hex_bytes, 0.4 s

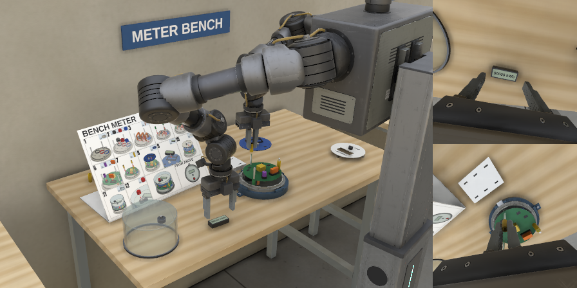R 133 754 1563, 0 100 0, 95 0 31, 11. L 20 841 1277, 0 100 -1, 84 1 54, 80. Base. Camera 893, 0 43 90, 100 -1 0

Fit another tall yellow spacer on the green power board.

7FC7FE8BC800800800FFF80080080080080080045D800800800
